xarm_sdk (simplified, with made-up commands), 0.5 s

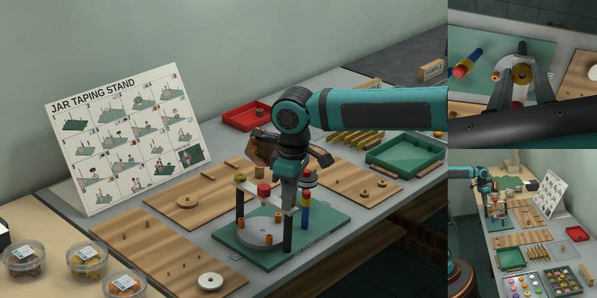R 468 88 138, 1 0 -100, -21 98 0, 27. Base. Camera -200 1247 997, 52 -71 -48, -81 -59 0
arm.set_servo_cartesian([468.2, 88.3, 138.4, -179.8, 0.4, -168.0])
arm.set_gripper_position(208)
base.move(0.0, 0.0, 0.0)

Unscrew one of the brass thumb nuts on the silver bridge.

arm.set_servo_cartesian([467.8, 88.3, 138.5, -179.8, 0.4, -96.4])
arm.set_gripper_position(4)
